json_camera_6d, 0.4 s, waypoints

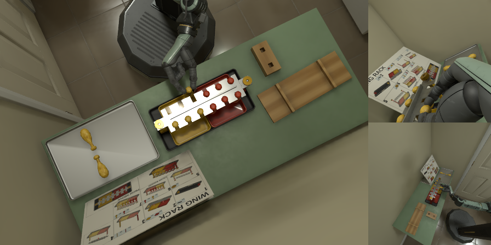R 11 -115 1040, 39 90 19, -91 41 -3, 5, tips 20 40 148, 22 73 150, 8 54 75, -14 52 67. Base. Camera 2028, -1 -12 -99
{"arm": {"position": [0.011, -0.115, 1.040], "rotation": [0.108, 0.159, -0.981, -0.913, 0.406, -0.035], "gripper": 0.005, "thumb": [0.020, 0.040, 0.148], "index": [0.022, 0.073, 0.150], "middle": [0.008, 0.054, 0.075], "ring": [-0.014, 0.052, 0.067]}, "base": [0.000, 0.000, 0.000]}

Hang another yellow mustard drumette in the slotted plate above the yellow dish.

{"arm": {"position": [0.027, -0.085, 1.037], "rotation": [0.107, 0.157, -0.982, -0.911, 0.411, -0.033], "gripper": 0.000, "thumb": [0.023, 0.057, 0.143], "index": [0.024, 0.055, 0.144], "middle": [0.008, 0.054, 0.075], "ring": [-0.014, 0.052, 0.067]}, "base": [0.000, 0.000, 0.001]}
